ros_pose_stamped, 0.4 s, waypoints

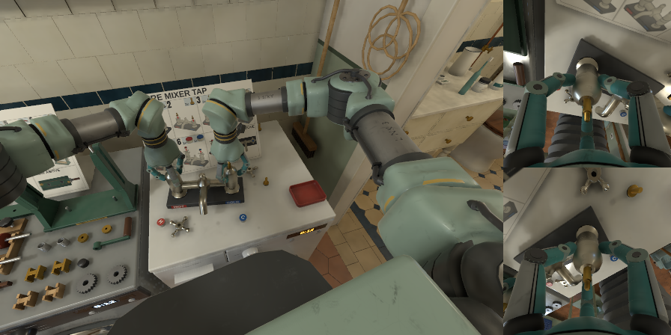R 526 -130 963, 0 0 -100, -98 -21 0, 39, tips 0 -27 146, 24 14 146, -24 14 146. L 577 42 964, 0 0 -100, 65 -76 0, 39, tips 0 27 147, 25 -14 146, -24 -14 147. Base. Head -22 49. Camera 100 -30 1485, 61 -25 -75, -38 -93 0
right_pose: {position: {x: 0.5260, y: -0.1304, z: 0.9631}, orientation: {x: 0.779, y: -0.627, z: 0.001, w: 0.001}}
right_gripper: {position: 0.0389}
right_thumb: {thumb_x: 0.0000, thumb_y: -0.0266, thumb_z: 0.1463}
right_index: {index_x: 0.0243, index_y: 0.0142, index_z: 0.1460}
right_middle: {middle_x: -0.0239, middle_y: 0.0138, middle_z: 0.1461}
left_pose: {position: {x: 0.5768, y: 0.0419, z: 0.9638}, orientation: {x: -0.938, y: -0.346, z: 0.000, w: 0.000}}
left_gripper: {position: 0.0393}
left_thumb: {thumb_x: 0.0000, thumb_y: 0.0269, thumb_z: 0.1466}
left_index: {index_x: 0.0248, index_y: -0.0141, index_z: 0.1463}
left_middle: {middle_x: -0.0239, middle_y: -0.0138, middle_z: 0.1466}
base: {forward: 0.0000, left: 0.0000, turn_left: 0.000}
head: {pan: -0.387, tilt: 0.850}

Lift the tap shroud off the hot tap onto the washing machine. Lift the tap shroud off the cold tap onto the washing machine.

right_pose: {position: {x: 0.5261, y: -0.1304, z: 0.9914}, orientation: {x: 0.779, y: -0.627, z: 0.001, w: 0.001}}
right_gripper: {position: 0.0232}
right_thumb: {thumb_x: 0.0000, thumb_y: -0.0116, thumb_z: 0.1403}
right_index: {index_x: 0.0063, index_y: 0.0032, index_z: 0.1380}
right_middle: {middle_x: -0.0059, middle_y: 0.0028, middle_z: 0.1381}
left_pose: {position: {x: 0.5773, y: 0.0416, z: 0.9918}, orientation: {x: -0.938, y: -0.346, z: 0.000, w: 0.000}}
left_gripper: {position: 0.0226}
left_thumb: {thumb_x: 0.0000, thumb_y: 0.0110, thumb_z: 0.1402}
left_index: {index_x: 0.0068, index_y: -0.0041, index_z: 0.1373}
left_middle: {middle_x: -0.0059, middle_y: -0.0028, middle_z: 0.1376}
head: {pan: -0.386, tilt: 0.849}
